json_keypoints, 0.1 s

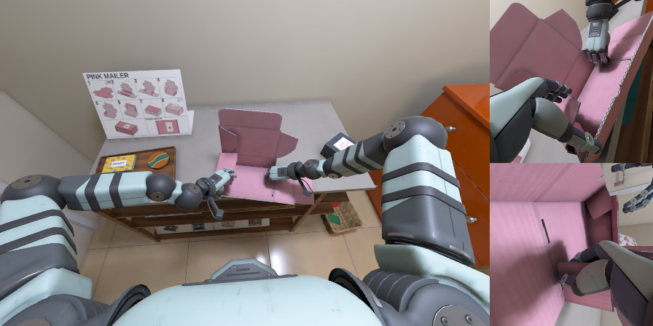R 498 -154 816, 44 5 -90, 2 100 7, 0, tips 14 32 104, 18 41 104, 3 41 103, -10 40 101. L 419 40 908, 17 -13 -98, -79 57 -21, 81, tips 12 10 103, 18 -88 104, 3 -90 105, -11 -89 102. Base. Head -4 56. Camera 118 -4 1496, 56 -4 -83, -7 -100 0
{"right": {"points": [445.2, -160.0, 923.8, 498.0, -164.0, 815.7, 498.4, -144.0, 817.0], "thumb": [13.5, 31.7, 103.5], "index": [17.8, 41.4, 104.2], "middle": [3.2, 40.8, 103.0], "ring": [-10.3, 40.3, 100.8]}, "left": {"points": [398.4, 55.2, 1025.4, 378.9, 68.3, 897.4, 458.6, 10.8, 918.9], "thumb": [12.4, 10.2, 103.2], "index": [17.8, -87.6, 104.4], "middle": [3.3, -89.7, 105.3], "ring": [-10.6, -89.1, 102.0]}, "base": [0.0, 0.0, 0.000], "head": [-0.070, 0.976]}

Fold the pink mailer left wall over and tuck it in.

{"right": {"points": [447.4, -161.0, 909.2, 499.1, -166.0, 800.6, 499.4, -146.1, 801.7], "thumb": [15.9, 57.3, 90.9], "index": [16.1, 27.4, 96.6], "middle": [4.0, 36.5, 101.3], "ring": [-10.3, 40.0, 100.6]}, "left": {"points": [399.6, 60.2, 1023.7, 382.3, 72.1, 895.3, 461.2, 14.2, 918.6], "thumb": [12.4, 11.0, 103.6], "index": [17.8, -88.4, 104.0], "middle": [3.7, -89.4, 105.5], "ring": [-10.5, -89.7, 101.6]}}
